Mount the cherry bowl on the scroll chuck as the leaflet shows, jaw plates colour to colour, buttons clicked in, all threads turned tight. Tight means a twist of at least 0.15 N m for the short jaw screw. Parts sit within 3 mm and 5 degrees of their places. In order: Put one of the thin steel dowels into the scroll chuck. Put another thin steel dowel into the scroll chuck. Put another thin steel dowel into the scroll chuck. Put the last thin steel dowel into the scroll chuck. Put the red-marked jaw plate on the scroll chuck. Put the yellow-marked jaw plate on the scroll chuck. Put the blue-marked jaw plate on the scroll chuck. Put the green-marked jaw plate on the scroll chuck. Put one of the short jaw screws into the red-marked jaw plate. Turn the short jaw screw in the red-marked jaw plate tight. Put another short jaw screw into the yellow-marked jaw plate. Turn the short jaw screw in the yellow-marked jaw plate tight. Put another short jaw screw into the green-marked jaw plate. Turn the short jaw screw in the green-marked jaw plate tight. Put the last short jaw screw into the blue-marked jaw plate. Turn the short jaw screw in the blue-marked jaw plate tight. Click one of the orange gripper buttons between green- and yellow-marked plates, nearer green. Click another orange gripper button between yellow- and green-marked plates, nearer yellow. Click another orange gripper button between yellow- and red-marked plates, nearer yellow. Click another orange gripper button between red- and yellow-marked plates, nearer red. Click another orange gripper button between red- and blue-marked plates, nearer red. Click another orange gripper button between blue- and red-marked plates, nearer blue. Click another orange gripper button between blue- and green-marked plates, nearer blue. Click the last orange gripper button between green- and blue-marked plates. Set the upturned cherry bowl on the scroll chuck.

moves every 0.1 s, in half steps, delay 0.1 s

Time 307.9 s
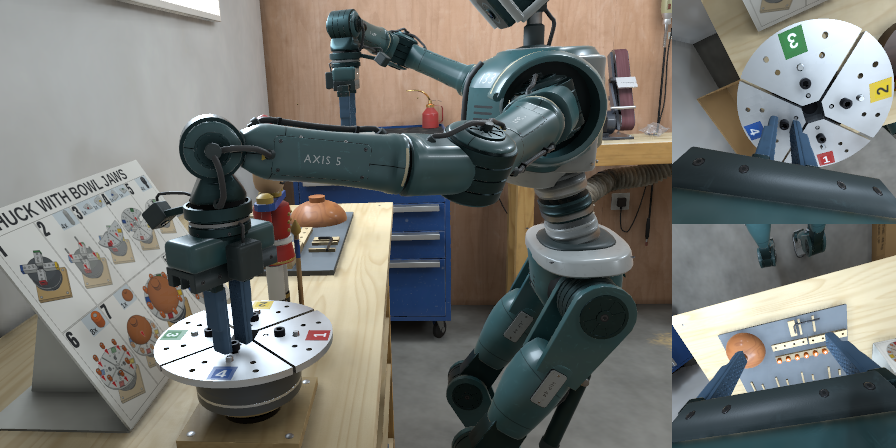C515 R506533578499600500486500401110e543492642 L467572396499600500553501585018e538530419

hold
hold
hold
hold
L500500500500500500482
hold
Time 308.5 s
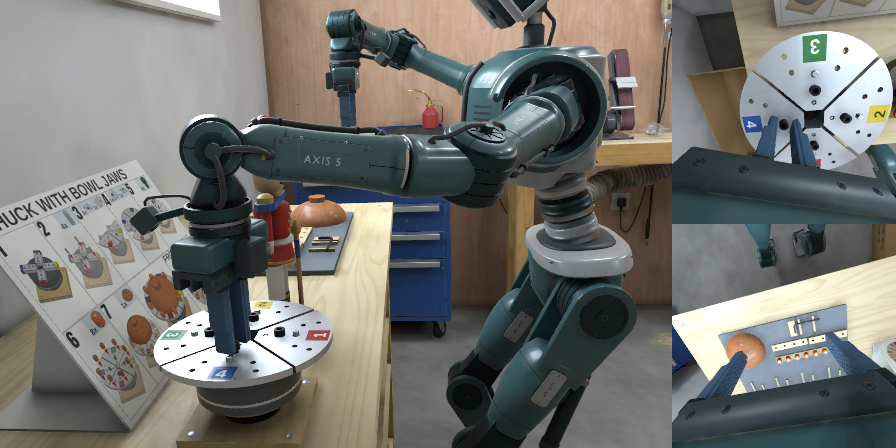C515 R506533578499600500486500401110e543492642 L467572396499600500542501591017e538530419

hold
hold
hold
hold
L500500500500524500500
L500500500500568500500e503490497
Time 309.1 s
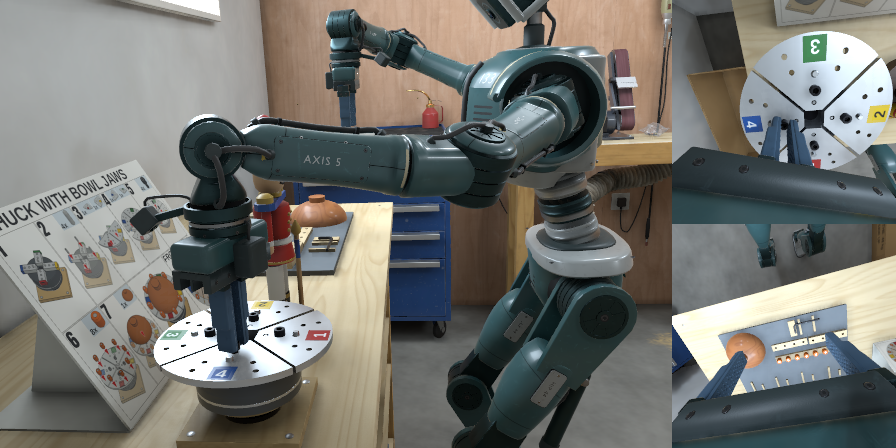C515 R506533578499600500486500401110e543492642 L467572396499600500547501588010e538530419

L500500500500604500500
L500500500500616500500
L500500500500616500500
L500500500500616500500
L500500500500616500500
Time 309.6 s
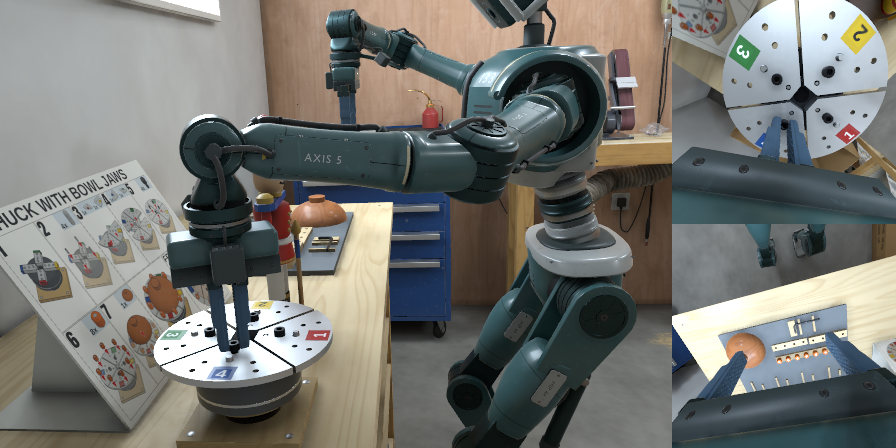C515 R506533578499600500486500401110e543492642 L467572396499600500600501510010e539529419

L500500500500618500500
L500500500500616500500
L500500500500616500500
L500500500500616500500e501494498
L500500500500618500500
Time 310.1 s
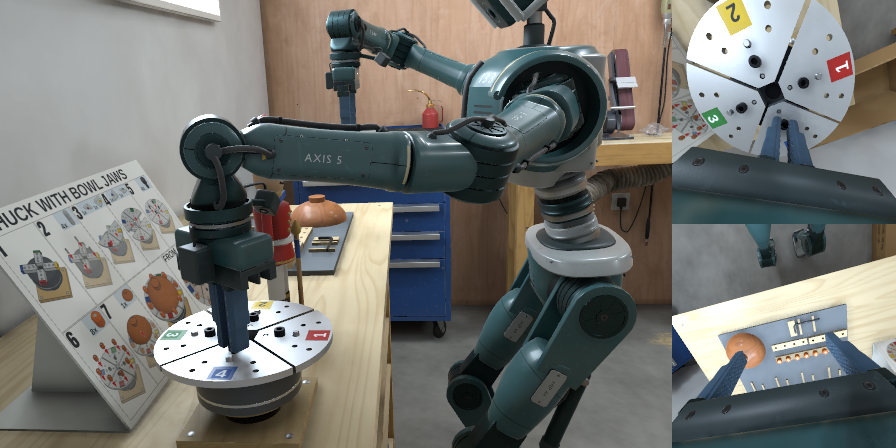C515 R506533578499600500486500401110e543492642 L467572396499600500558501419010e539528419

L500500500500616500500
L500500500500616500500
L500500500500616500500
L500500500500616500500
L500500500500618500500e501492498
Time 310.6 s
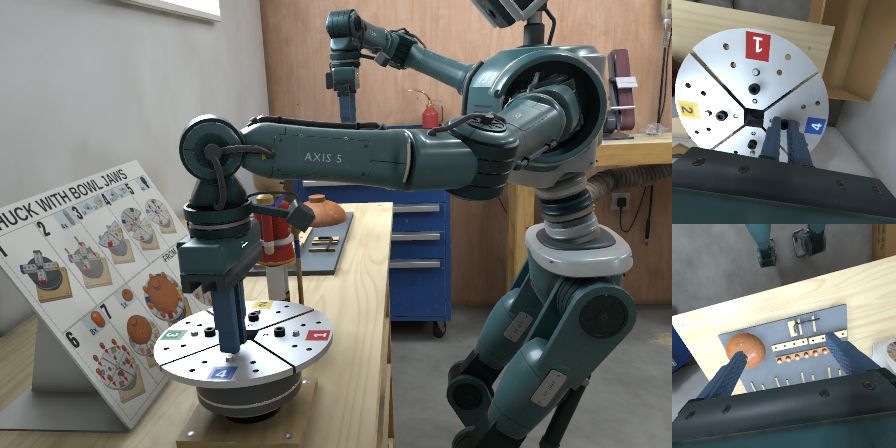C515 R506533578499600500486500401110e543492642 L467572396499600500460500408010e539528419

L500500500500618500500
L500500500500616500500
L500500500500616500500
L500500500500616500500
L500500500500616500500
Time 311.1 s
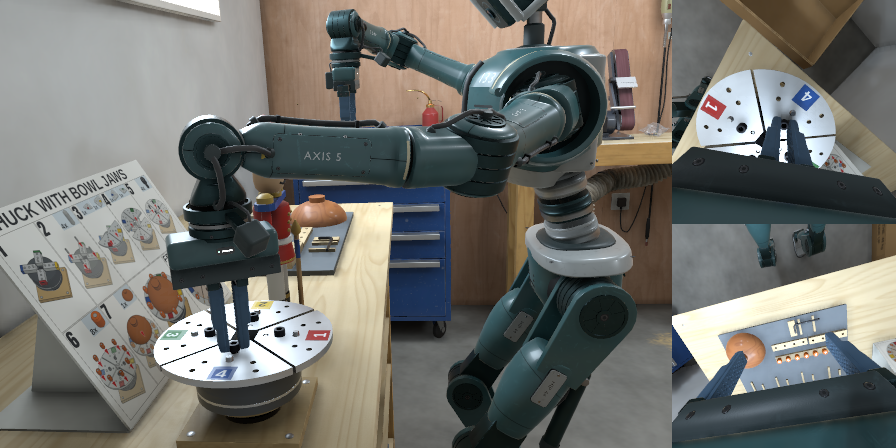C515 R506533578499600500486500401110e543492642 L467572396499600500400499499010e539527418

L500500500500616500500
L500500500500616500500
L500500500500606500500
L500500500500588500500e504492498
L500500500500560500510
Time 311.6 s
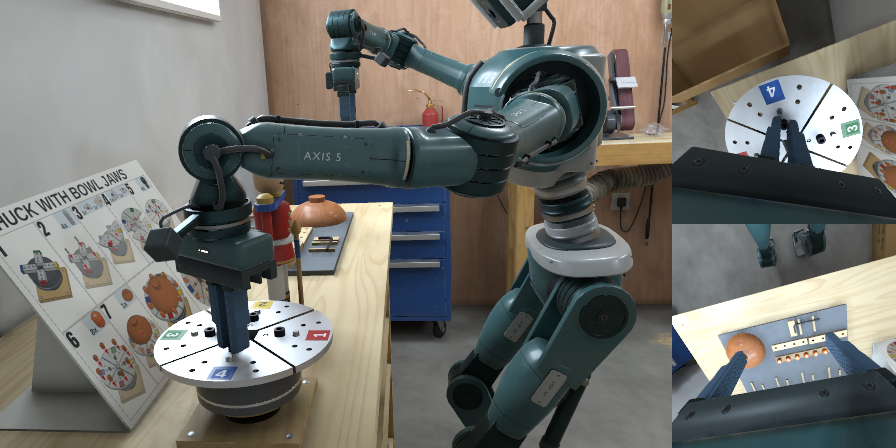C515 R506533578499600500486500401110e543491642 L467572396499600500433500574010e539527418

L500500500500528500508
L500500500500508500500
hold
L500500500500474500500
L500500500500430500500
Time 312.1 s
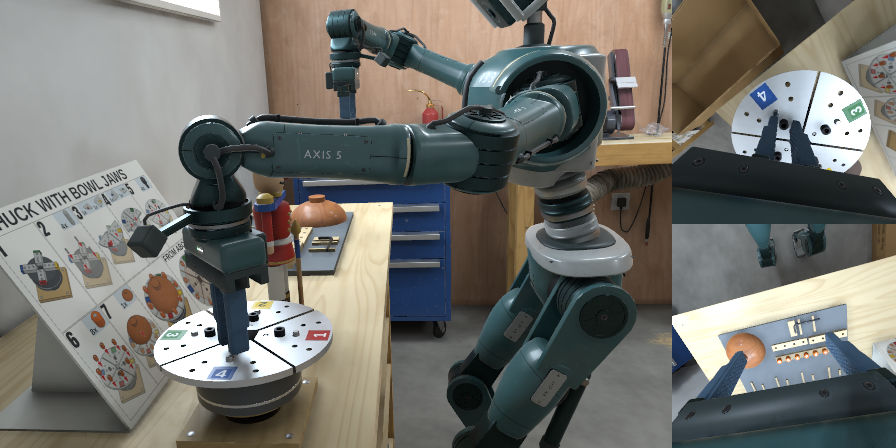C515 R506533578499600500486500401110e543491642 L467572396499600500438500579018e539526418

L500500500500398500500
L500500500500386500500
L500500500500382500500
L500500500500382500500
L500500500500384500500
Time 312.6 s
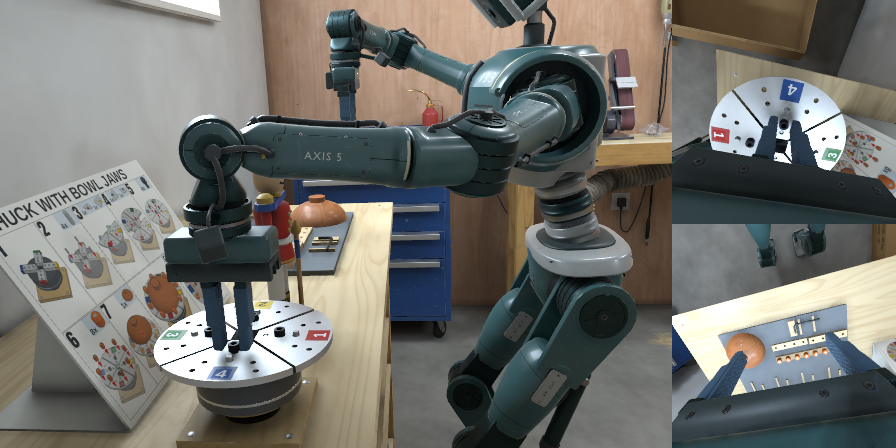C515 R506533578499600500486500401110e543491642 L467572396499600500402499482018e539527418

L500500500500384500500e501496498
L500500500500384500500
L500498500500382500500
L500500500500384500500
L500500500500384500500
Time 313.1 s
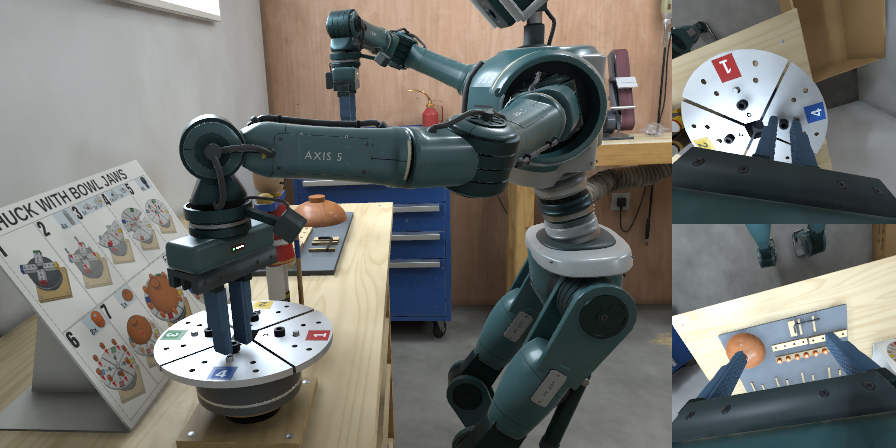C515 R506533578499600500486500401110e543492642 L467572396499600500456499410018e539527418

L500500500500384500500
L500500500500382500500
L500500500500382500500
L500500500500384500500e500498500
L500500500500384500500
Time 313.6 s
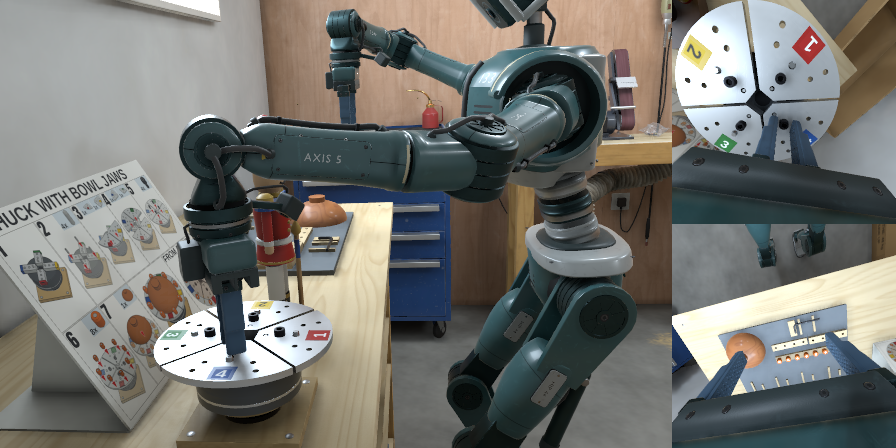C515 R506533578499600500486500401110e543492642 L467572396499600499555500417018e539528419

L500498500502382501500
L500500500502382501500
L500500500500384500500
L500500500500384500500
L500500500500384500500e501496498
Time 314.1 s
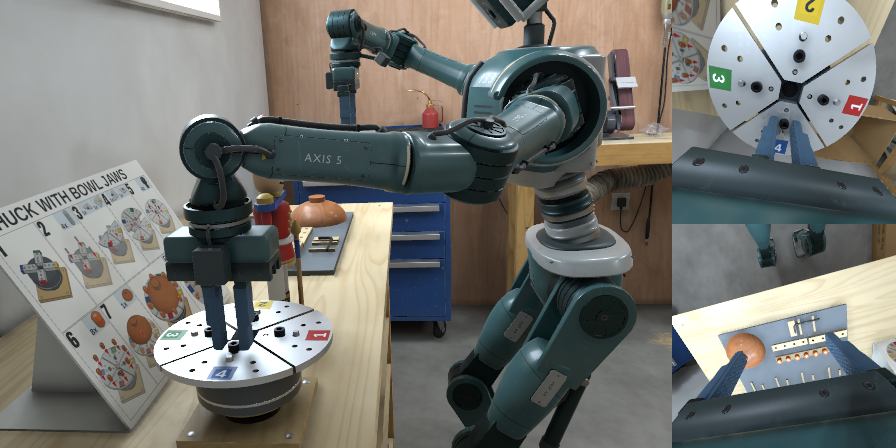C515 R506533578499600500486500401110e543492642 L467572396499600500600501506018e539529419

L500500500500384500500
L500500500500384500500
L499500502500394500500
L500500500500412500500
L500500500500442500500
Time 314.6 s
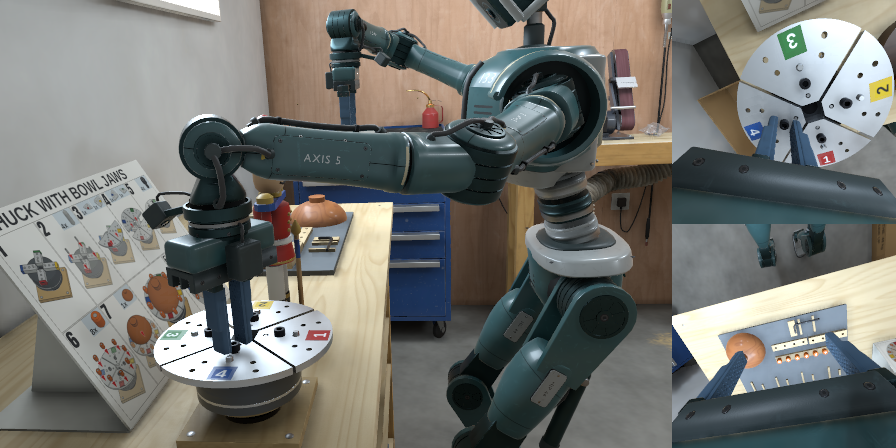C515 R506533578499600500486500401110e543492642 L467572396499600500553501585018e538529419

L500500500500472500500
hold
hold
L500500500500500500482
hold
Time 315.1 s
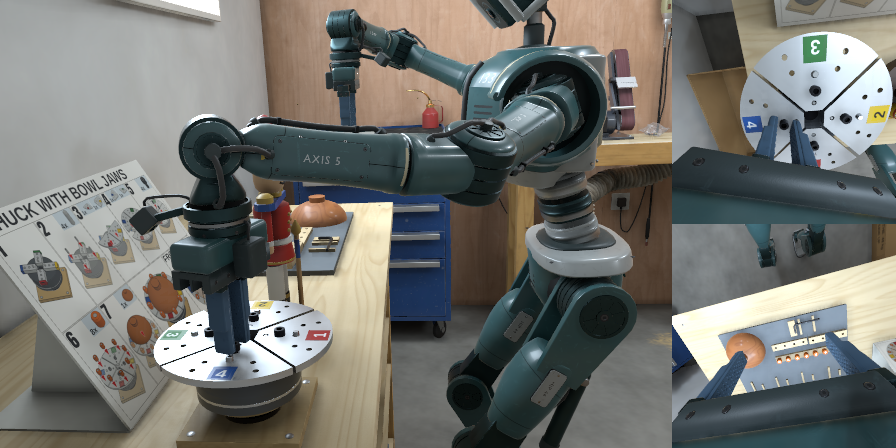C515 R506533578499600500486500401110e543492642 L467572396499600500542501591014e538530419

hold
hold
L500500500500508500500
L500500500500546500500
L500500500500588500500
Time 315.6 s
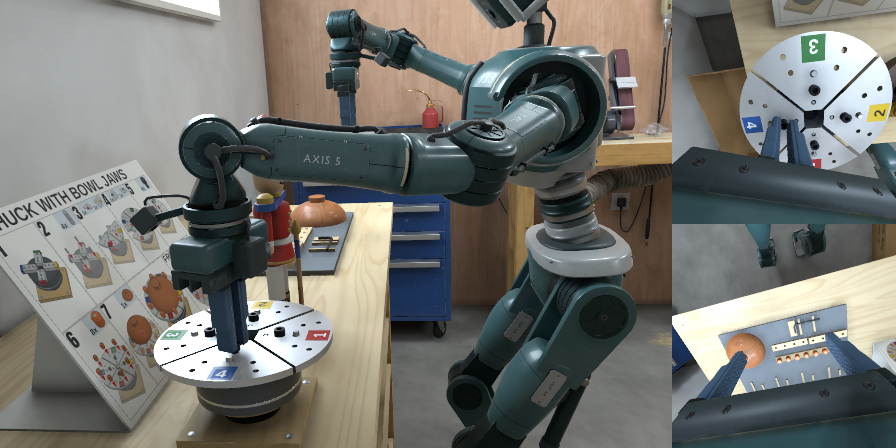C515 R506533578499600500486500401110e543492642 L467572396499600500553501585010e538530419

L500500500500612500500
L500500500500616500500
L500500500500618500500e503492497
L500500500500616500500
L500500500500618500500
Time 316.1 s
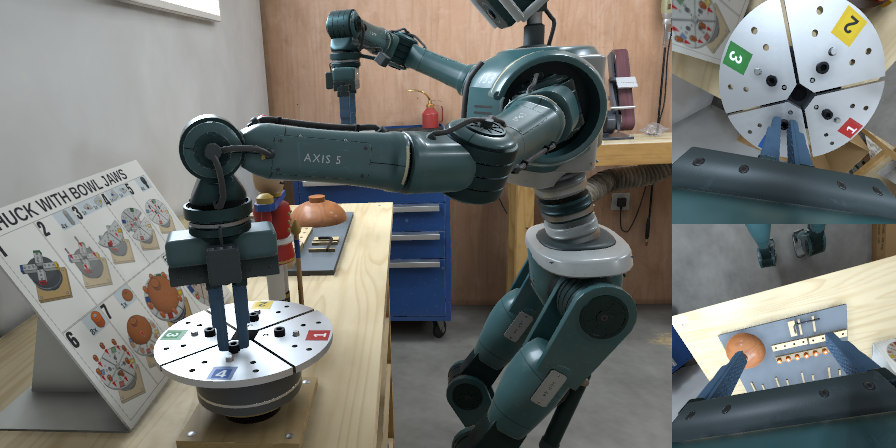C515 R506533578499600500486500401110e543492642 L467572396499600500600501499010e539528419

L498500499500618500500
L498500499500616500500
L498500499500616500500
L498500499500616500500
L498500499500616500500
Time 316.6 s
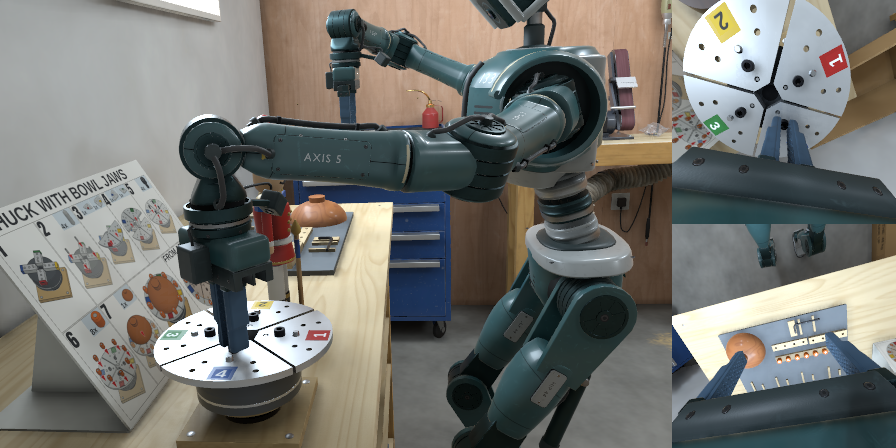C515 R506533578499600500486500401110e543492642 L468572396499600500540500409010e539528419

L498500499500616500500e501490498
L498500499500616500500
L498500499500616500500
L500500500500616500500
L500500500502618501500
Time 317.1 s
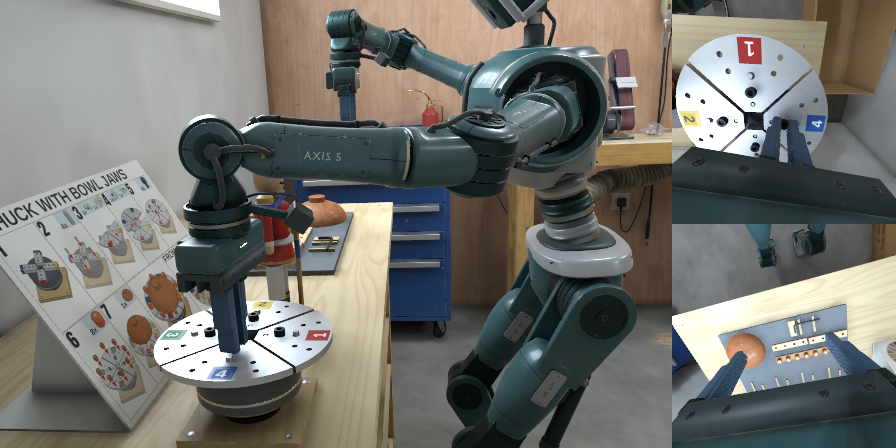C515 R506533578499600500486500401110e543492642 L468572396499600500450499413010e539527418

L500500500502618501500
L499500502500616500500
L499500502500616500500
L499500502500616500500
L500500500500616500500e504492498
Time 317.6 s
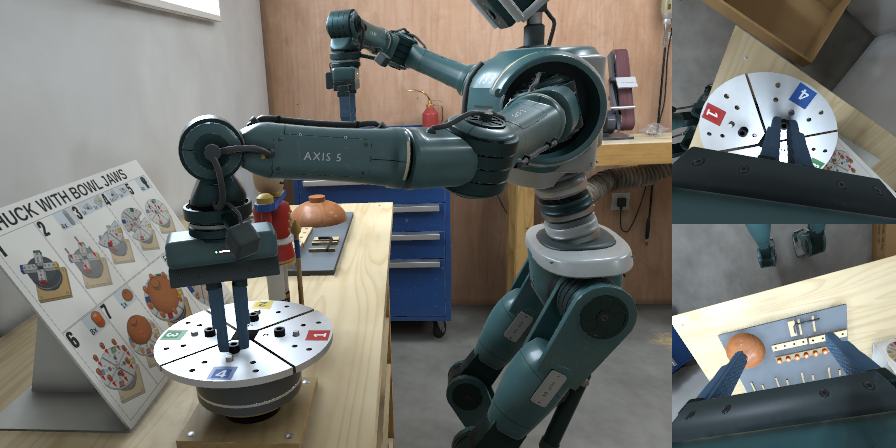C515 R506533578499600500486500401110e543492642 L467572396499600500400499499010e539527418

L500500500500618500500
L500500500500614500500
L500500500500598500500
L500500500500574500510
L500500500500542500508
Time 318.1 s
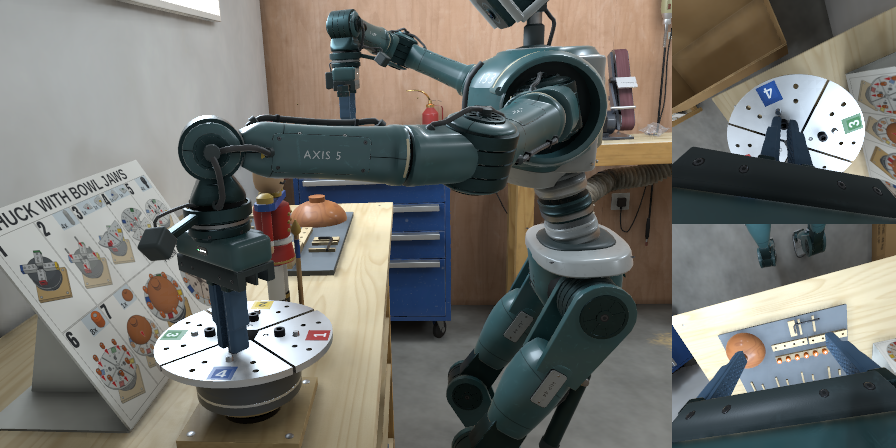C515 R506533578499600500486500401110e543492642 L467572396499600500437500578014e539526418

L500500500500516500500
hold
L500500500500492500500
L500500500500452500500
L500500500500410500500
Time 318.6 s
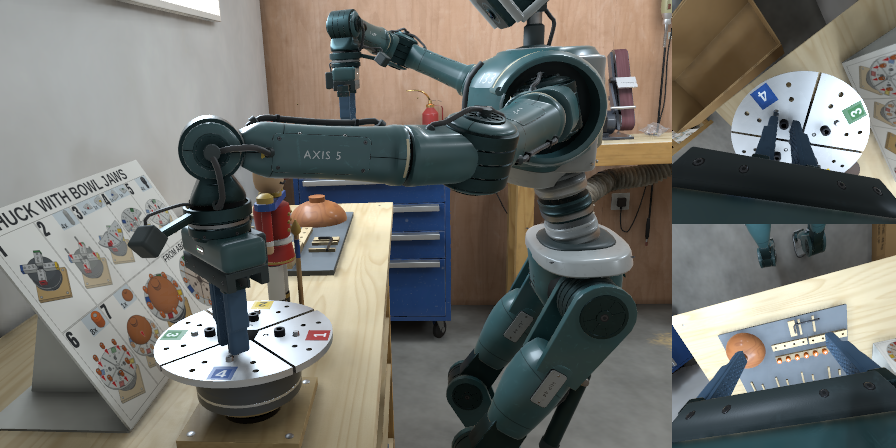C515 R506533578499600500486500401110e543492642 L467572396499600500433500574018e539527418

L500500500500388500500
L500500500500384500500
L500500500500384500500e503498500
L500500500500384500500
L500500500500384500500
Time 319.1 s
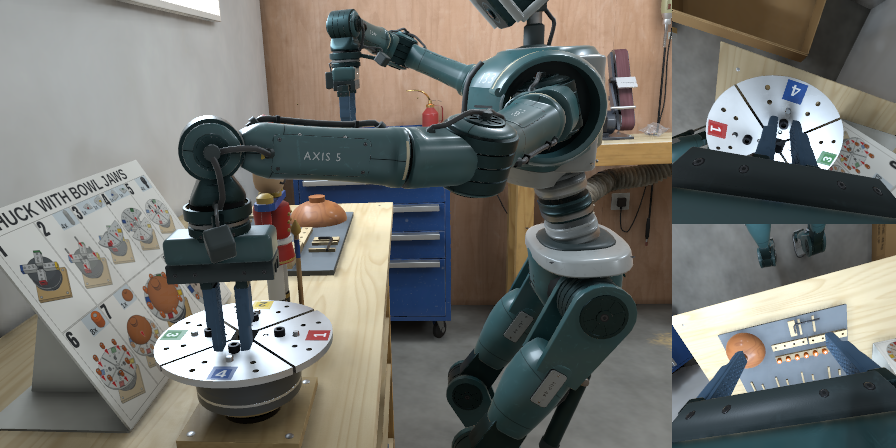C515 R506533578499600500486500401110e543492642 L467572396499600500402499482018e539527418

L500500500500384500500
L500500500500384500500
L500500500500382500500
L500500500500384500500e501494498
L500500500500384500500
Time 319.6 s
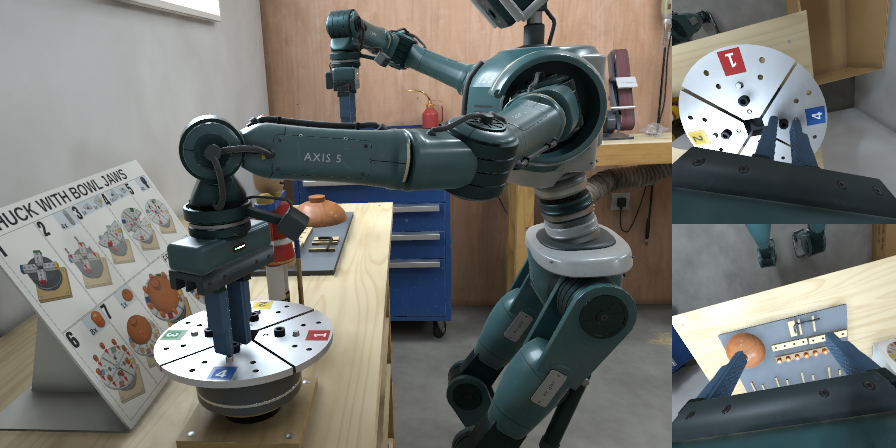C515 R506533578500600500486500401110e543492642 L467572396499600500476499403018e539527418

L500498500500384500500
L502500501500384500500
L500500500500384500500
L500500500500382500500
L500500500502382501500
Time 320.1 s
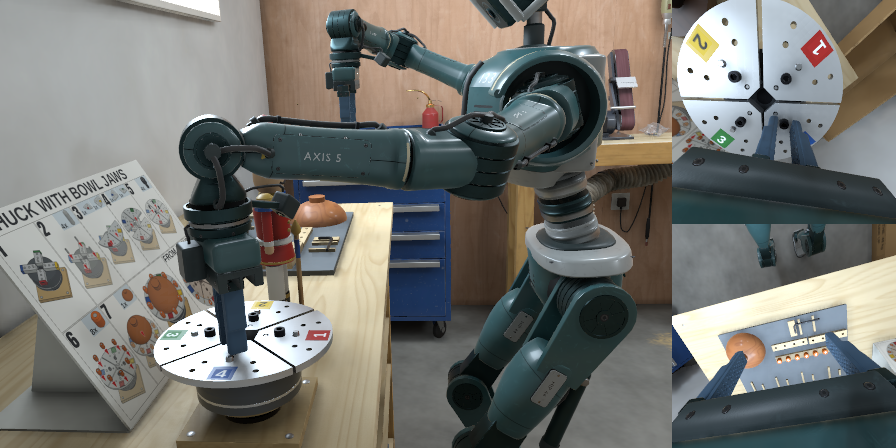C515 R506533578499600500486500401110e543492642 L467572396499600500572500430018e539528419

L500500500502384501500
L500500500500384500500
L500500500500384500500e498498499
L500500500500384500500
L500498500500384500500
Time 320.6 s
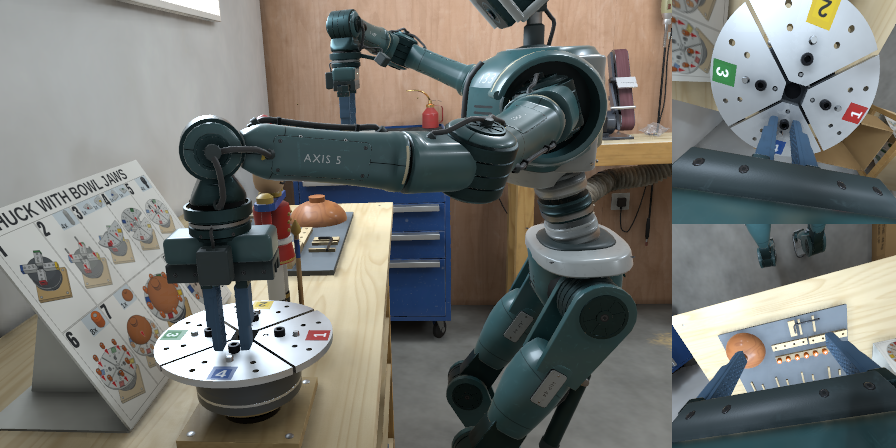C515 R506533578500600500486500401110e543492642 L467572396499600500599501516018e539529419

L500500500500382500500
L500500500500386500500
L500500500500404500500
L500500500500426500500
L500500500500458500500
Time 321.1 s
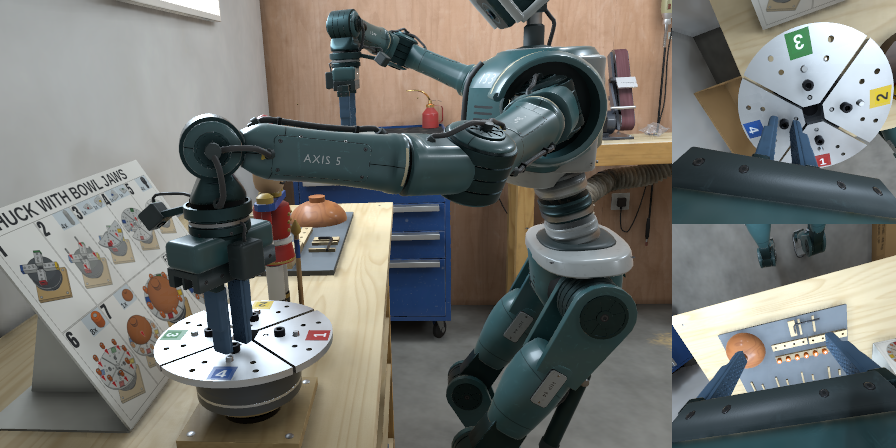C515 R506533578499600500486500401110e543492642 L467572396499600500545501589018e538530419

L500500500500484500500
hold
hold
L500500500500500500482
hold
hold
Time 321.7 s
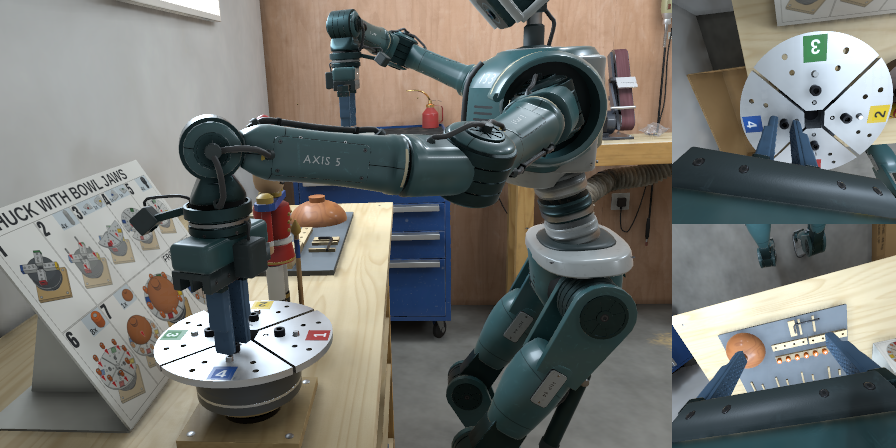C515 R506533578499600500486500401110e543492642 L467572396499600500542501591014e538530419

hold
L500500500500508500500
L500500500500546500500
L500500500500588500500e503490497
L500500500500612500500
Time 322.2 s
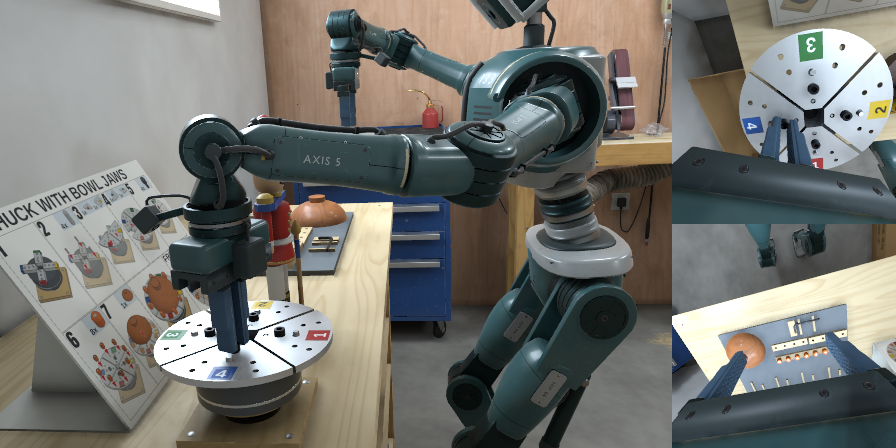C515 R506533578499600500486500401110e543492642 L467572396499600500561501580010e538529419

L500500500500616500500
L500500500500616500500
L500500500500616500500
L500500500500618500500
L500500500500618500500
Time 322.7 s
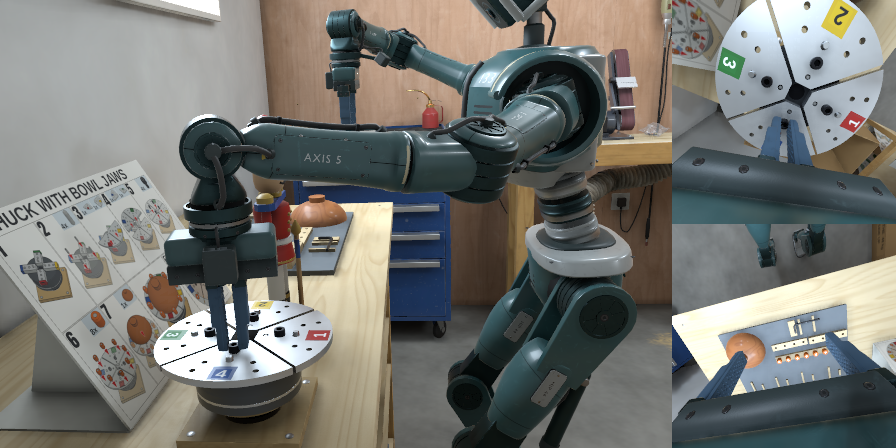C515 R506533578499600500486500401110e543492642 L467572396499600500599501489010e539529419

L500500500500616500500
L500500500500616500500
L500500500500616500500e500490497
L500500500500616500500
L500500500500616500500
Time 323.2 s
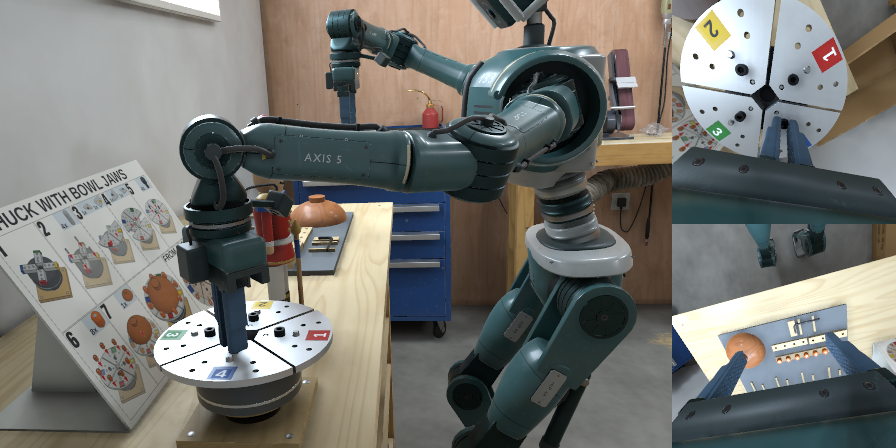C515 R506533578499600500486500401110e543492642 L467572396499600500541500409010e539527418

L500500500500618500500
L500500500500618500500
L500500500500616500500
L500500500500616500500
L500500500500616500500
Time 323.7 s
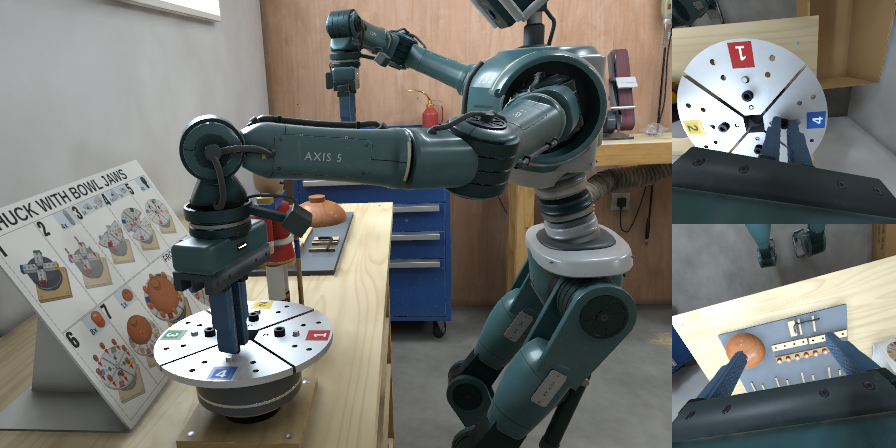C515 R506533578499600500486500401110e543492642 L467572396499600500441499419010e539528418

L500500500500616500500
L500500500500616500500e501492498
L500500500500616500500
L500500500500616500500
L500500500500616500500
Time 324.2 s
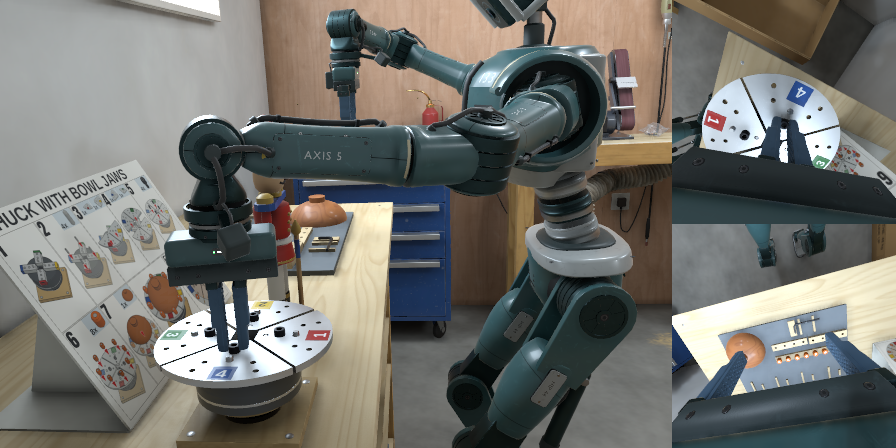C515 R506533578499600500486500401110e543491642 L467572396499600500400499509010e539527418

L500500500500614500500
L500500500500598500500
L500500500500576500510
L500500500500544500508
hold
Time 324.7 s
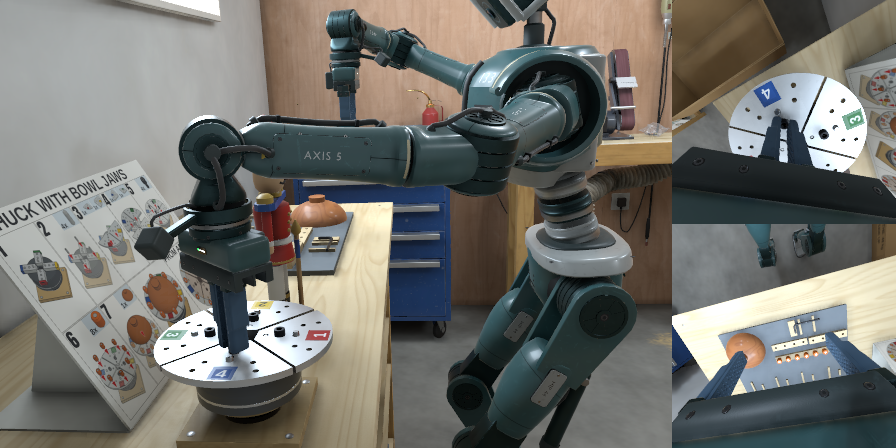C515 R506533578499600500486500401110e543492642 L467572396499600500441500581016e539527418

hold
L500500500500492500500
L500500500500454500500
L500500500500410500500
L500500500500388500500e501496498
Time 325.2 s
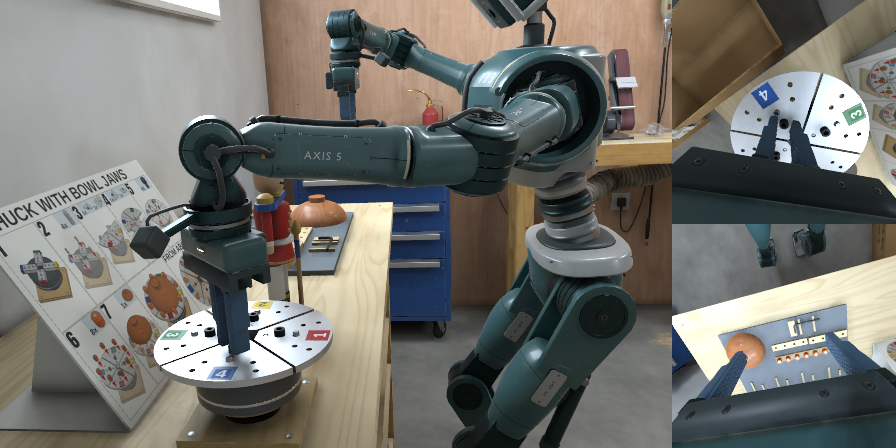C515 R506533578499600500486500401110e543492642 L467572396499600500427499569018e539527418

L500500500500384500500
L500500500500382500500
L500500500500382500500
L500500500500384500500
L500500500500384500500
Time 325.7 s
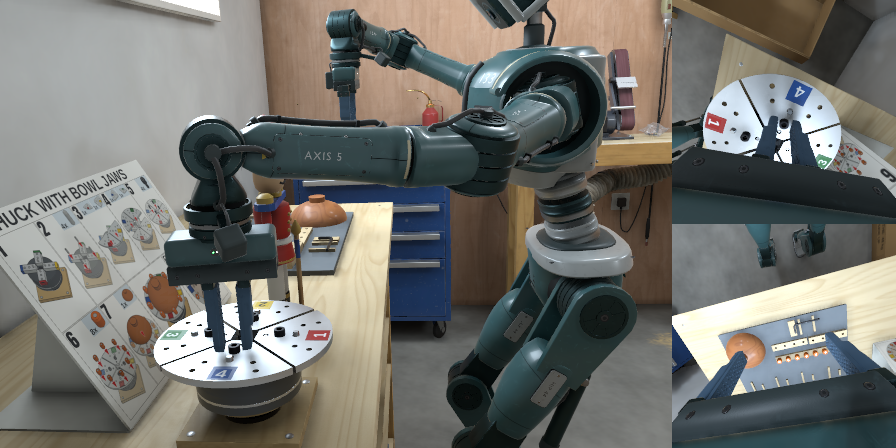C515 R506533578499600500486500401110e543492642 L467572396499600500404499472018e539527418

L500500500500382500500
L500500500500384500500
L500500500500384500500e498494499
L500500500500384500500
L501500498500382500500
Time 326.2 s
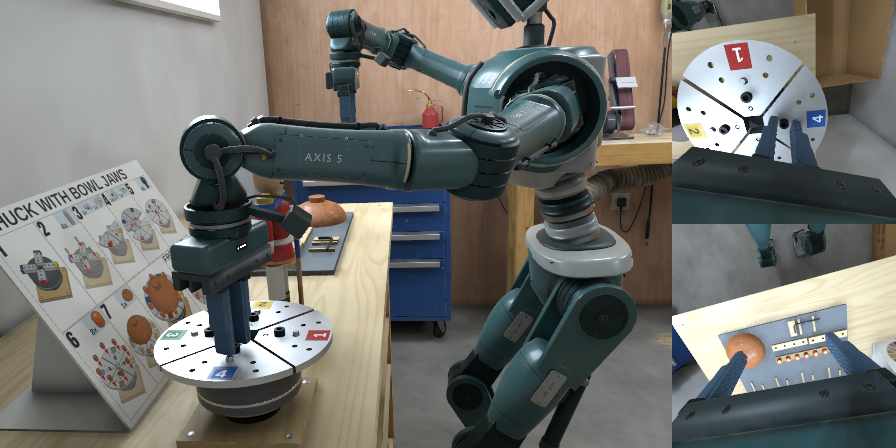C515 R506533578499600500486500401110e543492642 L467572396499600500475499403018e539527418

L500502500501384498500
L500500500502382501500
L500500500500384500500
L500500500500384500500
L499500502500384500500
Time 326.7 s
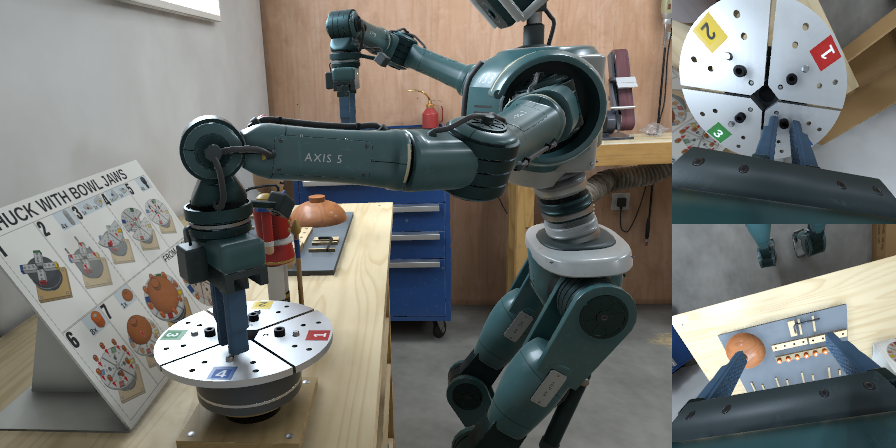C515 R506533578499600500486500401110e543492642 L467572396499600500571500430018e539528419

L499500502500384500500
L500500500500382500500e503498500
L500500500500382500500
L500498500500382500500
L500500500500384500500
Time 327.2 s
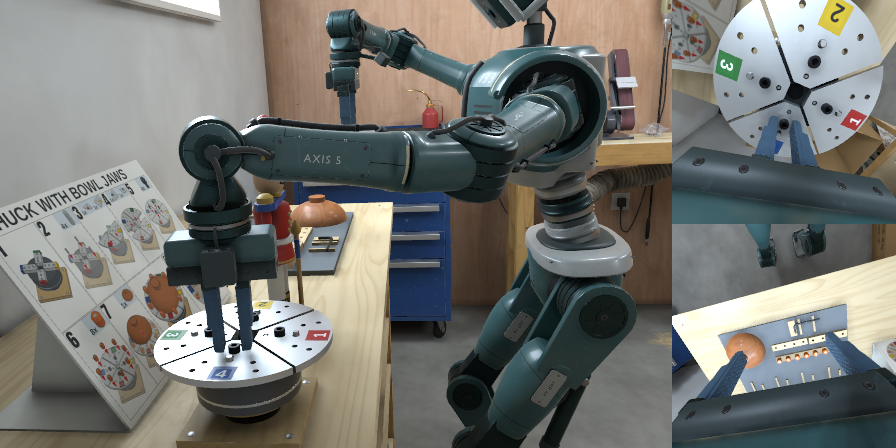C515 R506533578499600500486500401110e543492642 L467572396499600500596501526018e538529419

L500500500500388500500
L500500500500404500500
L500500500500426500500
L500500500500456500500
hold
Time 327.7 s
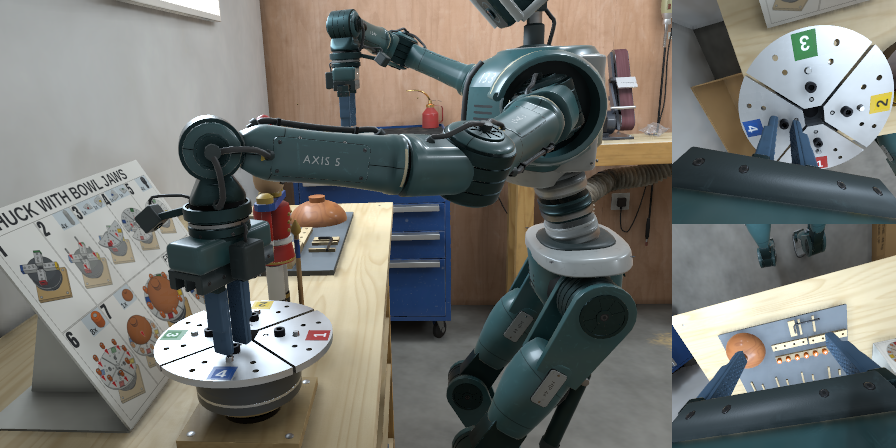C515 R506533578499600500486500401110e543492642 L467572396499600500545500589018e538530419

hold
hold
L500500500500500500482
hold
hold
hold
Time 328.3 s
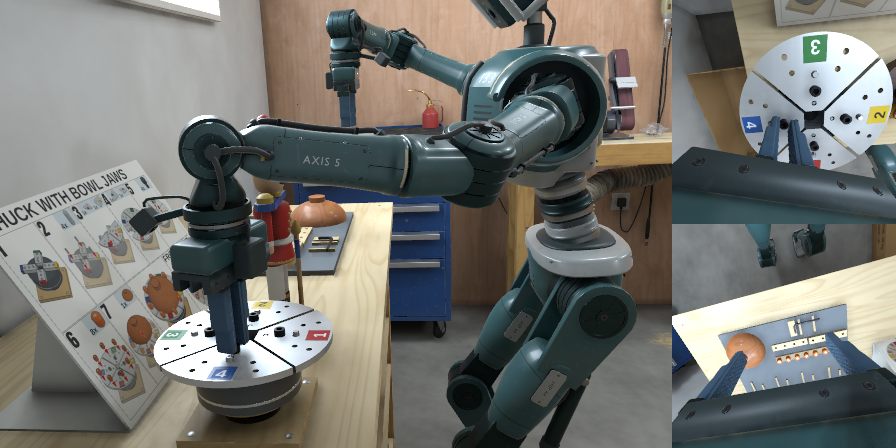C515 R506533578499600500486500401110e543492642 L467572396499600500542500591011e538530419

hold
hold
L500500500500526500500
L500500500500570500500e505490497
L500500500500602500500
L500500500500614500500
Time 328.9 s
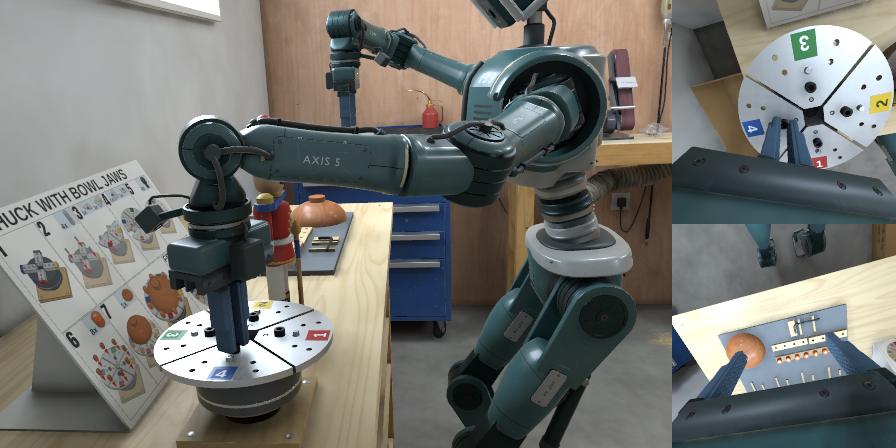C515 R506533578499600500486500401110e543492642 L467572396499600500575501566010e538529419

L500500500500616500500
L500500500500618500500
L500500500500618500500
L500500500500616500500
L498500499500616500500
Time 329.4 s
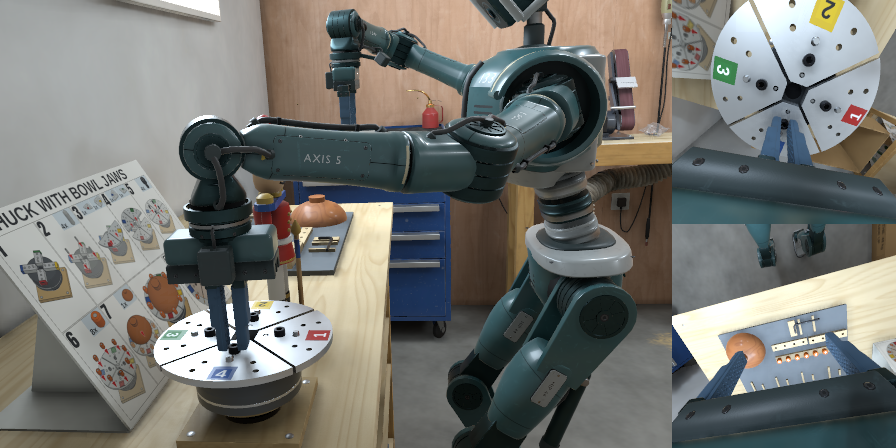C515 R506533578499600500486500401110e543492642 L467572396499600500598501478010e539529419

L498500499500616500500
L498500499500616500500
L498500499500616500500e501492498
L498500499500618500500
L498500499500616500500
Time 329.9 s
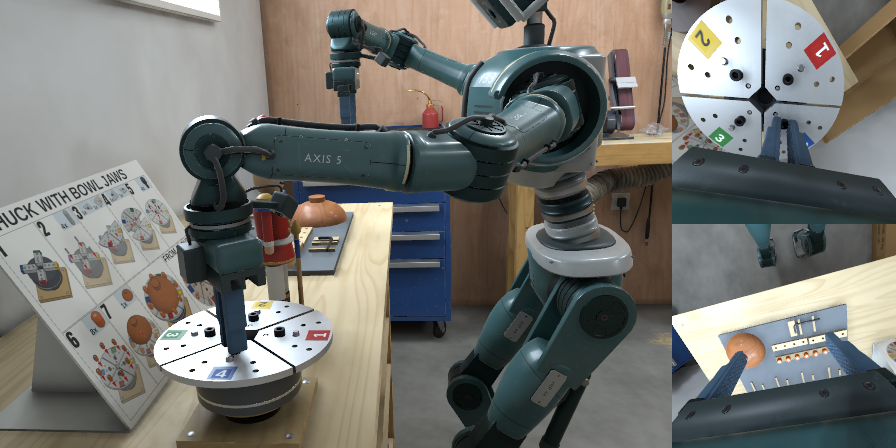C515 R506533578499600500486500401110e543492642 L468572396499600500531500405010e539528418

L498500499500616500500
L498500499500616500500
L500500500500604500500
L499500502500582500500
L499500502500554500500
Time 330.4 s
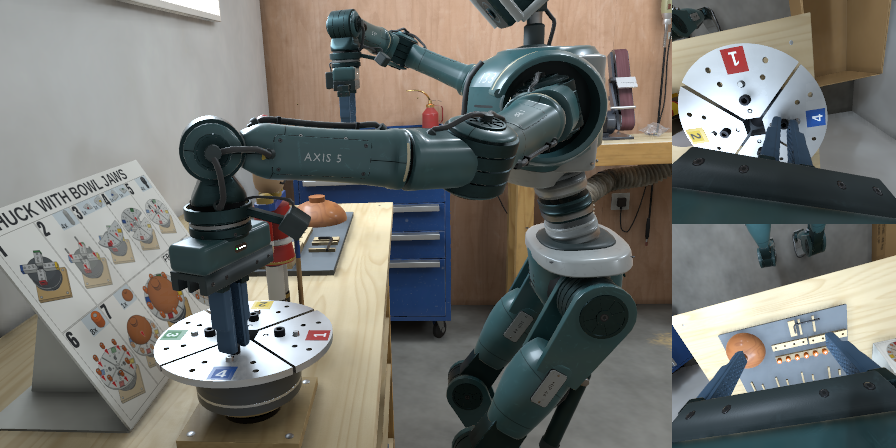C515 R506533578499600500486500401110e543492642 L468573396499600500433499425010e539528418

L499500502500526500500
hold
hold
L500500500500536500500
L500500500500568500500e503490497
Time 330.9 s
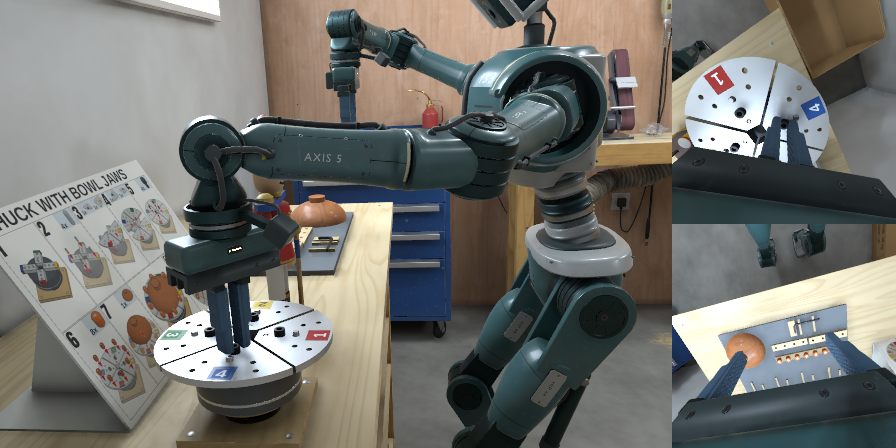C515 R506533578499600500486500401110e543492642 L467573396499600500424499435010e539528418

L500500500500574500500
L499498502500560500500
L499498502500548500500
L500498500502540501500
L500498500502536501500
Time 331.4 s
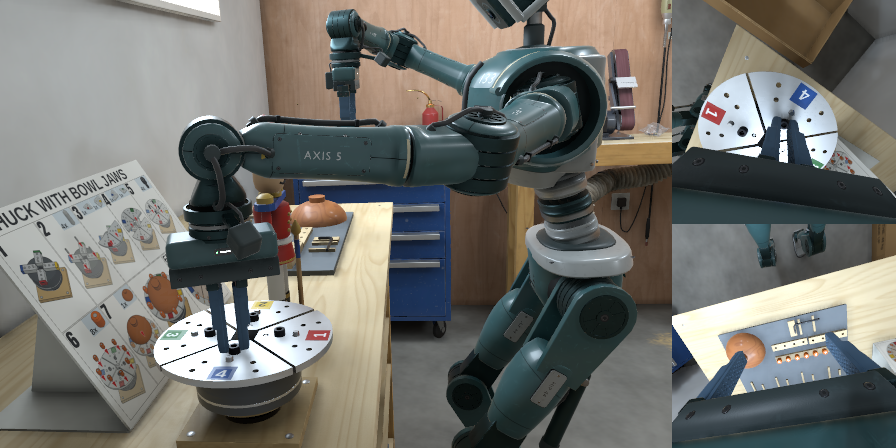C515 R506533578499600500486500401110e543492642 L467573396499600500401499487011e539527418

L500500500500534500500
L500500500500532500500
L500500500500530500500
L500500500500520500500
hold
